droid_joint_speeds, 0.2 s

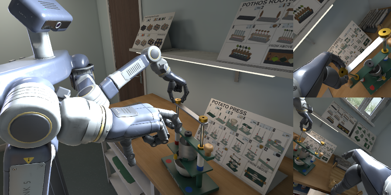R joints 79 62 -20 112 94 -100 -5, 379 -351 440, 36 24 -90, 84 34 43, 96, tips 15 -12 123, 24 105 124, 7 106 126, -10 40 66, -21 39 60. L joints -65 90 66 96 -77 -81 -24, 526 83 353, -1 0 -100, -99 -10 1, 23, tips 17 -29 124, 24 -66 125, 6 -68 125, -9 -40 61, -21 -40 55. Torso joints 709. Base. Camera 358 -678 675, 3 93 -37, 100 -6 -6

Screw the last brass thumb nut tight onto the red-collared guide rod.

[-0.01, 0.03, 0.01, -0.01, 0.01, 0.00, 0.02, 0.00, 0.000, 0.000, 0.000, 0.000, 0.000, 0.000, 0.000, 0.000, 0.000, 0.000, 0.000, 0.000, 0.000, 0.000, 0.000, 0.53, 0.41, 0.37, -0.07, 0.80, -0.67, -2.34, 0.92, -0.005, 0.000, 0.000, 0.000, 0.000, 0.000, 0.000, 0.000, 0.000, -0.002, 0.000, -0.006, -0.001, -0.004, -0.006, -0.009, 0.000, 0.000, 0.00]
